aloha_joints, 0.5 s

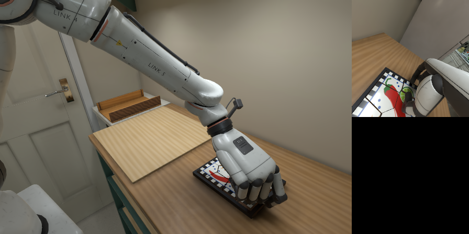R joints 28 26 107 -69 59 101, 500 -386 22, 1 -4 -100, -30 -95 3, 19, tips 24 38 155, 25 92 157, 9 64 89, -15 61 80, -31 59 73. Torso joints 503. Base. Camera 114 -495 455, 68 59 -44, 61 -78 -11
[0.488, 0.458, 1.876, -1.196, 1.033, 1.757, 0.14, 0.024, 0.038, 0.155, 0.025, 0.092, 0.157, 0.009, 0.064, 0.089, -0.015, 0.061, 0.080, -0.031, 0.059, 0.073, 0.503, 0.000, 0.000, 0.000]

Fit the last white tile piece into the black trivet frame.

[0.488, 0.454, 1.876, -1.195, 1.037, 1.752, 0.15, 0.024, 0.037, 0.155, 0.024, 0.093, 0.157, 0.009, 0.063, 0.090, -0.015, 0.062, 0.079, -0.030, 0.059, 0.073, 0.503, 0.000, 0.000, 0.000]
